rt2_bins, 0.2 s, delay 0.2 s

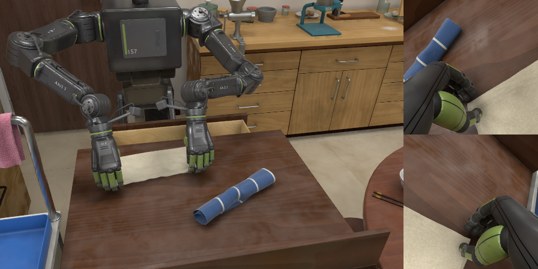R 598 -128 813, -14 6 -99, 99 8 -13, 20, tips 15 29 124, 21 64 125, 4 64 126, -13 65 122, -27 67 109. L 565 92 813, -12 -10 -99, -99 -8 13, 20, tips 15 -29 124, 21 -64 125, 4 -64 125, -13 -65 122, -28 -67 109. Base. Camera 1435 -62 1496, -82 18 -54, 20 98 1

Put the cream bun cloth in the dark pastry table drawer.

0 132 128 128 126 123 128 202 128 128 128 128 128 128 128 128 128 128 128 128 128 128 128 131 128 128 130 123 128 201 128 128 128 128 128 128 128 128 128 128 128 128 128 128 128 128 128 128
